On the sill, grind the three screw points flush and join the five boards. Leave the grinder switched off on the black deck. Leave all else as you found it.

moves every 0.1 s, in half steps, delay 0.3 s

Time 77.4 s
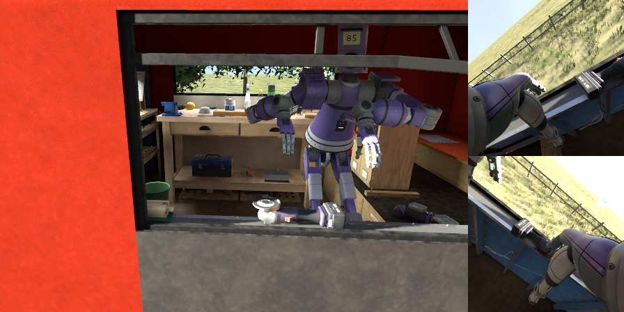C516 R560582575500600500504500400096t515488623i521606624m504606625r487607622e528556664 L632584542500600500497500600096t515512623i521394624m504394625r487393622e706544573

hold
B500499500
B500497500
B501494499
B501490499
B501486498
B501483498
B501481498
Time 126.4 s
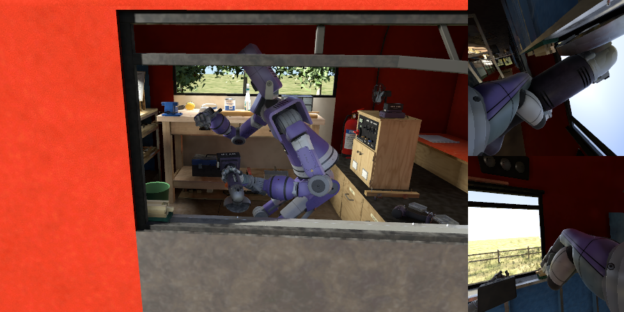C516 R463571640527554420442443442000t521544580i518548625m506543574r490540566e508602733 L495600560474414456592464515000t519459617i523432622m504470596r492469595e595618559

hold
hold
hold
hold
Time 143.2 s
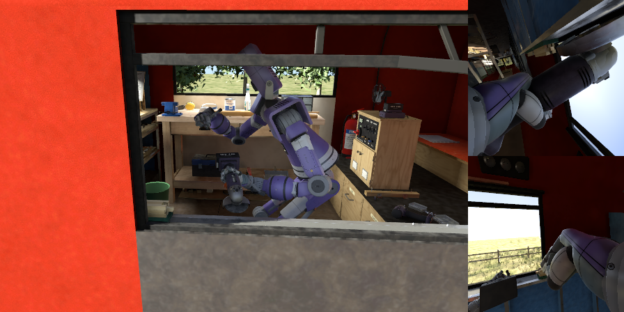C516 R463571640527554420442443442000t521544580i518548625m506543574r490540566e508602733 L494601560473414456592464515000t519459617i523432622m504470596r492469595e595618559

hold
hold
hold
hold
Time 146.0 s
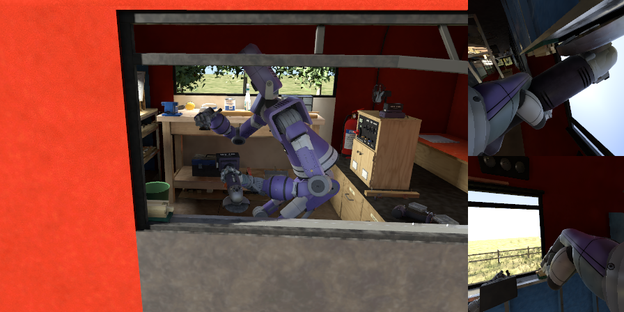C516 R463571640527554420442443442000t521544580i518548625m506543574r490540566e508602733 L494601560473414456592464515000t519459617i523432622m504470596r492469595e595618559

hold
hold
hold
hold
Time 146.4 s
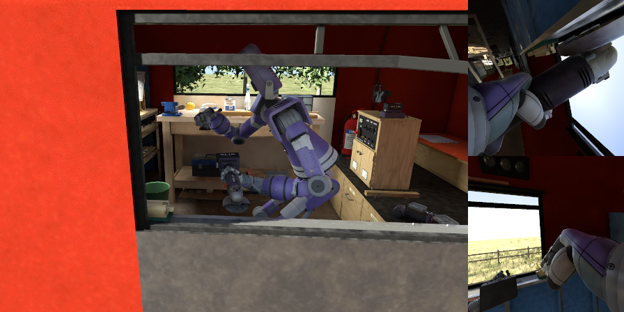C516 R463571640527554420442443442000t521544580i518548625m506543574r490540566e508602733 L494601560473414456592464515000t519459617i523432622m504470596r492469595e595618559

hold
hold
hold
hold
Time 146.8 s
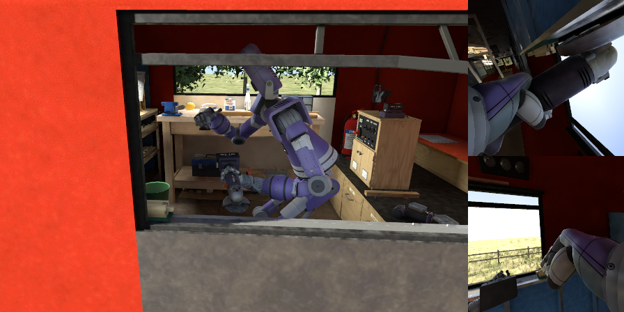C516 R463571640527554420442443442000t521544580i518548625m506543574r490540566e508602733 L494601560473414456592464515000t519459617i523432622m504470596r492469595e595618559

hold
hold
hold
hold
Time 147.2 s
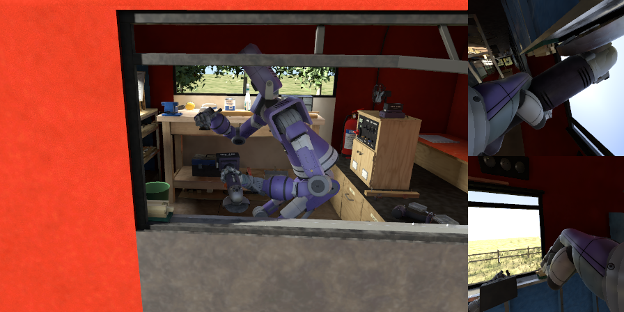C516 R463571640527554420442443442000t521544580i518548625m506543574r490540566e508602733 L494601560473414456592464515000t519459617i523432622m504470596r492469595e595618559

L500498500
L499508502
L499514504
L499512504505500498500
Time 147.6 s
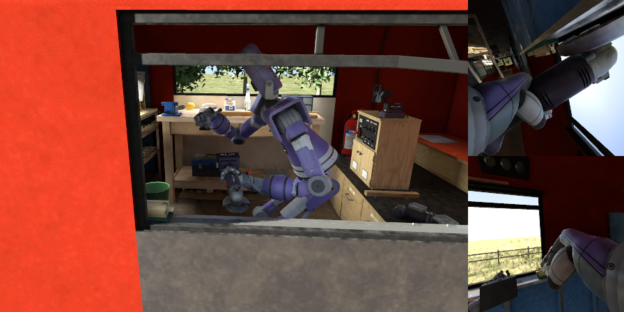C516 R463571640527554420442443442000t521544580i518548625m506543574r490540566e508602733 L494601560473414456592464515000t519459617i523432622m504470596r492469595e595618559

L499504502
L500500500
hold
L501494498
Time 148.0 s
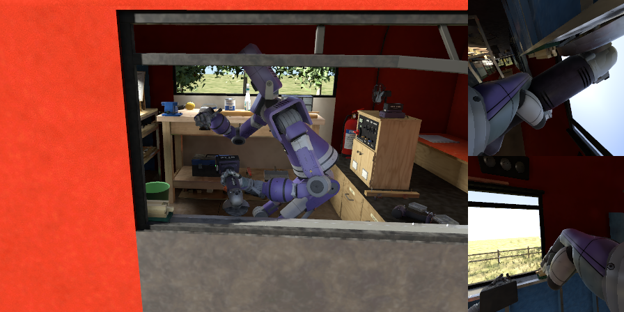C516 R463571640527554420442443442000t521544580i518548625m506543574r490540566e508602733 L494605560473414456592464514000t519459617i523432622m504470596r492469595e594619560

L500492500
L500494500
hold
L498494499
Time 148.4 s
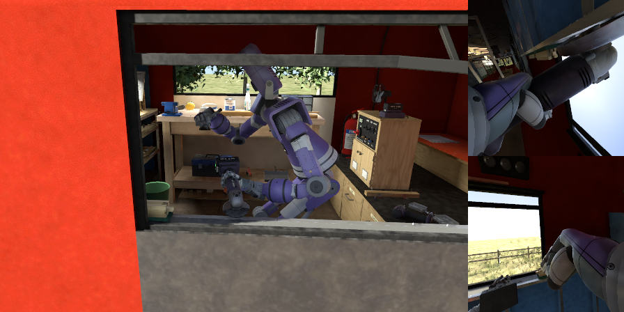C516 R463570640527554420442443442000t521544580i518548625m506543574r490540566e508602733 L494606561473415455592464514000t519459617i523432622m504470596r492469595e594619560

hold
L499494502
L500492500
hold
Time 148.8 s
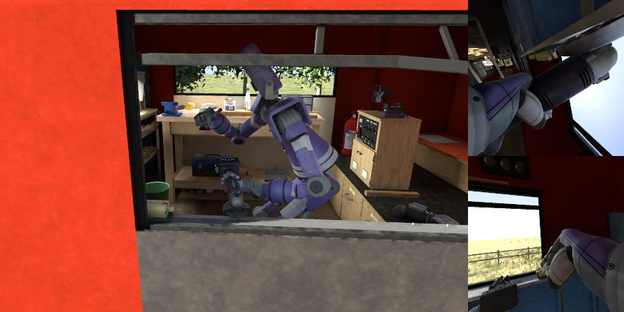C516 R463570640527554420442443442000t521544580i518548625m506543574r490540566e508602733 L494607561473414456592463515000t519459617i523432622m504470596r492469595e594619560

hold
hold
hold
hold
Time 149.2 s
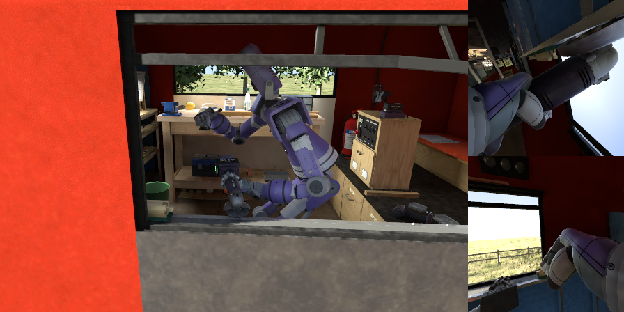C516 R463570640527554420442443442000t521544580i518548625m506543574r490540566e508602733 L494608561473414456592463515000t518459617i523432622m504470596r492469595e594619561

hold
hold
L500490500
hold
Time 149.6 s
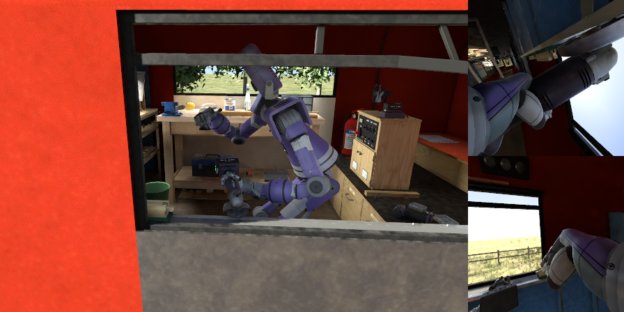C516 R463570640527554420442443442000t521544580i518548625m506543574r490540566e508602733 L494608561473414456592463515000t518459617i523432622m504470596r492469595e594619561

hold
L498490499
hold
hold
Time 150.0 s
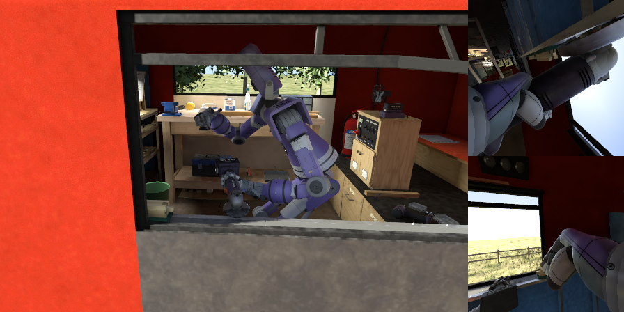C516 R463570640527554420442443442000t521544580i518548625m506543574r490540566e508602733 L494608561473414456592463515000t518459617i523432622m504470596r492469595e594619561

L500490500
hold
hold
hold
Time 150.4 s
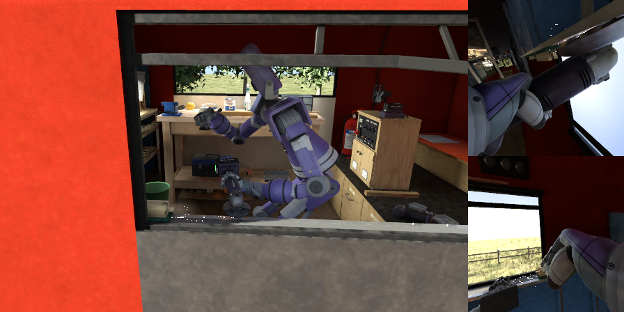C516 R463570640527554420442443442000t521544580i518548625m506543574r490540566e508602733 L494608561473414456592463515000t518459617i523432622m504470596r492469595e594619561

hold
L499486497
L498482495
L499480493
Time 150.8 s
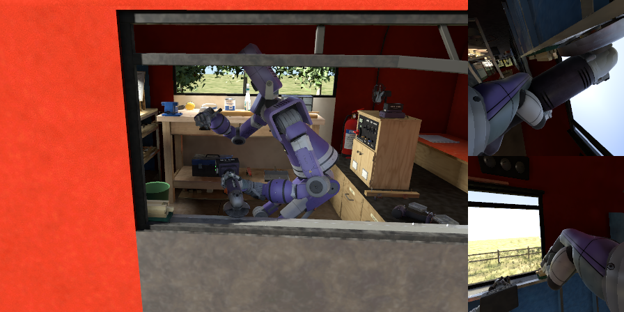C516 R463570640527554420442443442000t521544580i518548625m506543574r490540566e508602733 L494608561473414456592463515000t518459617i523432622m504470596r492469595e594619561

L500478494
L502474494
L501468496
L500464496
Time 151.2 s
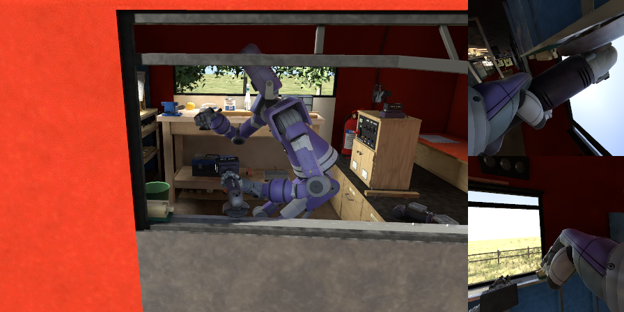C516 R463571640527554420442443442000t521544580i518548625m506543574r490540566e508602733 L494606561473415456592463515000t519459617i523432622m504470596r492469595e594619560

L500466496
L500474496
L501484498
hold
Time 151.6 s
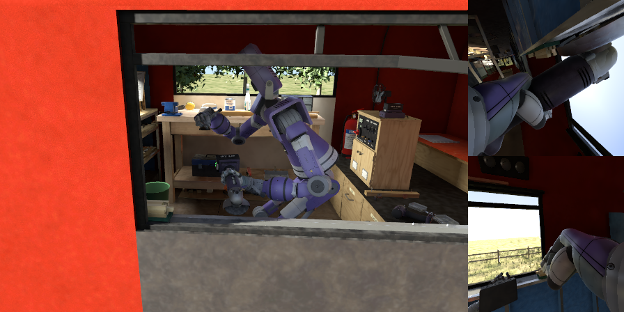C516 R463570640527554420442443442000t521544580i518548625m506543574r490540566e508602733 L494602560473415455592463514000t519459617i523432622m504470596r492469595e595618559

hold
hold
hold
hold
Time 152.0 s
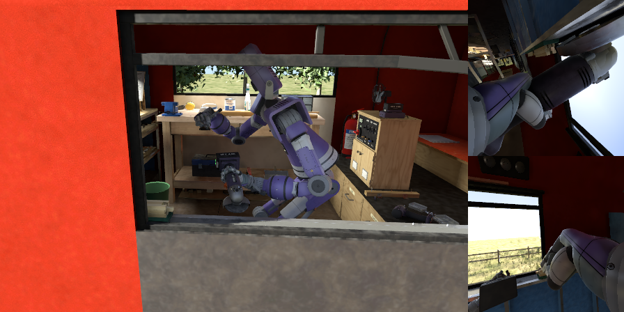C516 R463571640527554420442443442000t521544580i518548625m506543574r490540566e508602733 L494600560473415455592463514000t519459617i523432622m504470596r492469595e595618559

hold
hold
hold
hold
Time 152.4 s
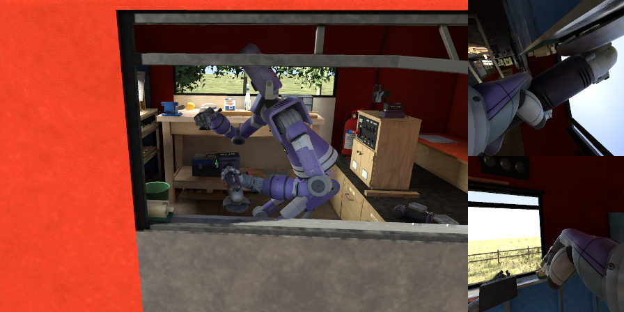C516 R463571640527554420442443442000t521544580i518548625m506543574r490540566e508602733 L494601560473415455592463514000t519459617i523432622m504470596r492469595e595618559

hold
hold
hold
hold
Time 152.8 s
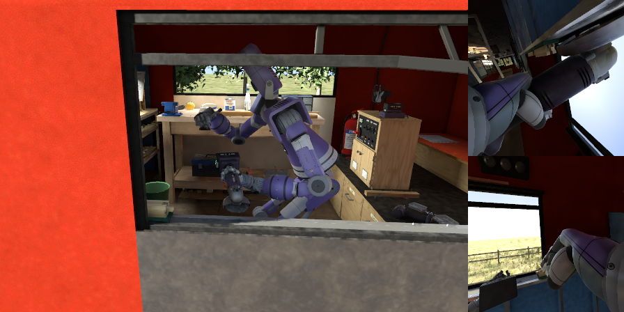C516 R463571640527554420442443442000t521544580i518548625m506543574r490540566e508602733 L494601560473415455592463514000t519459617i523432622m504470596r492469595e595618559

hold
hold
hold
hold
